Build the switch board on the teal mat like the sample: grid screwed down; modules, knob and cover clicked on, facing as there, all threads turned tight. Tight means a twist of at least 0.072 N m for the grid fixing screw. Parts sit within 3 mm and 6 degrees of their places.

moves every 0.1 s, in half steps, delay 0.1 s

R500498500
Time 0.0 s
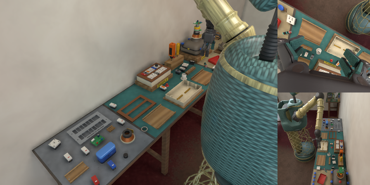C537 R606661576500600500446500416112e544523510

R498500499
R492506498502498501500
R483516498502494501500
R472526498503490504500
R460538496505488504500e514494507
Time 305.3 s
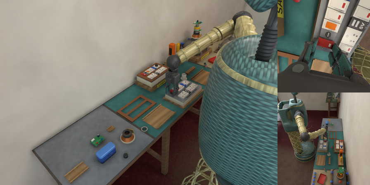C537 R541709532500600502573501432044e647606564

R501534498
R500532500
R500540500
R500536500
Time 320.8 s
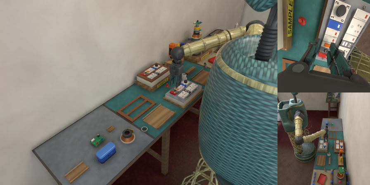C537 R547703544501600502574501432031e666618556

R423498438
R423498438
R421500437
R417500433
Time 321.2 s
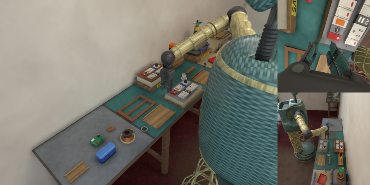C537 R528703530500600502573501432031e630595568

R414500429
R412500429
R412500429
R411498430e361472484
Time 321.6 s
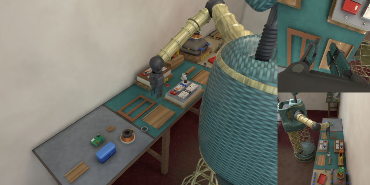C537 R512703517500600502573501432031e605586570

R411498430e372484480
R412500429e375488473
R417512433e380498468
R425536439e387514467
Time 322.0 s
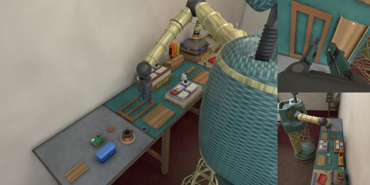C537 R493703502500600502573501432031e575581565

R444556455e402518468
R471564477e432520476
R490554493e465522490
R498532499
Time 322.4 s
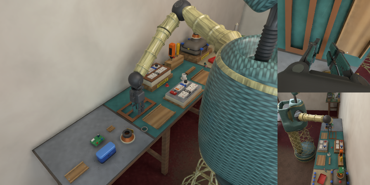C537 R483716494500600502573501432031e552585558

R500514500
hold
hold
hold
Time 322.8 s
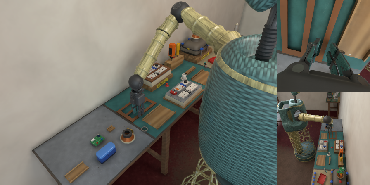C537 R483717495500600502573501432031e552586558

R503510499
R501522498
R499524497
R499520497
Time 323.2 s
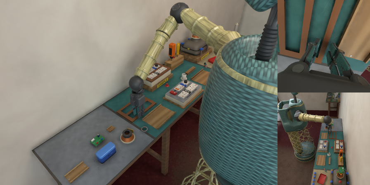C537 R483720494500600502573501432031e551587558

hold
R500502500
hold
R500500500500500500476
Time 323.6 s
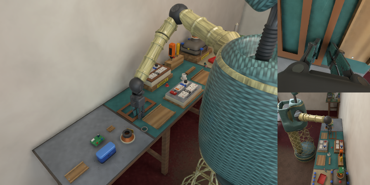C537 R483722494500600502573501432031e550588558

hold
R498500499
hold
R498486499e509494504
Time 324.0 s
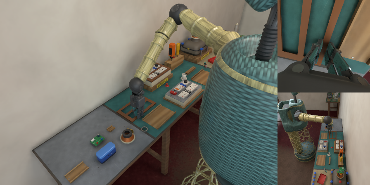C537 R483723494500600502573501432017e549588558

R500462500e516482503
R503432499e525464503
R507410499e534450503
R519404507501500498500e551448509
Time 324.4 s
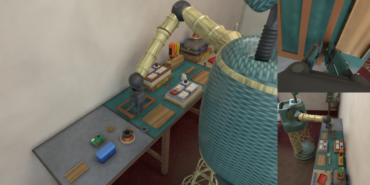C537 R483712494499600502573501432017e553584558

R542412514e574456518
R565430522e592466522
R581448530e606482525
R591466533e618500528
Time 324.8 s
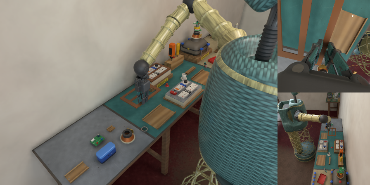C537 R494695498499600502573501432017e569574562

R597482534e623512526
R601496535e627524522
R601506535e630536516
R596512536e633548511
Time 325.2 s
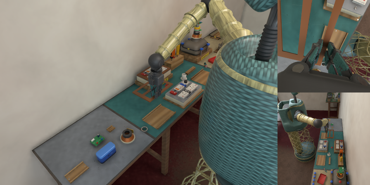C537 R517692507500600501573501432017e604579568

R594514535
R589514532
R580514528
R574514527
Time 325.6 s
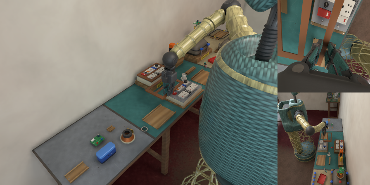C537 R535694513500600501573501432017e628589568

R567512526
R564512520
R558512517e607600454
R559512520e602588445
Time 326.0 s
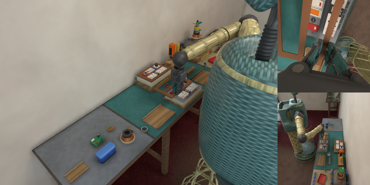C537 R549697518500600501573501432017e655610561

R567514526e607572434
R577516529e606562423
R566520523e589546432
R546524516
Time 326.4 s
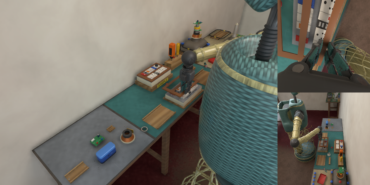C537 R565700523500600501573501432017e683630543

R524522510
R509514504
hold
hold
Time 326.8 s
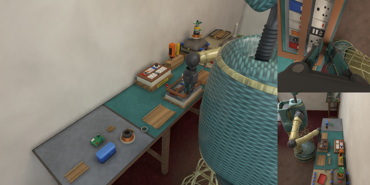C537 R568704525501600501573500432017e686632539

hold
R498510499498500499500
R498520499495498496500
R498520499
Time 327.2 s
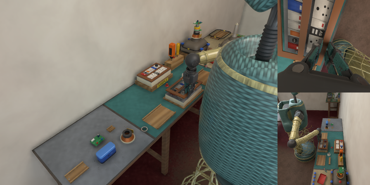C537 R568706525502600500573498432017e685631541

R498516499
R501514498
R501512498
R499508497
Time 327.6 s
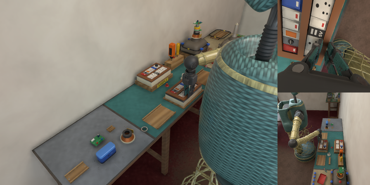C537 R568709525503600499574498432017e684630542

hold
hold
R500500500500500500510
hold
hold
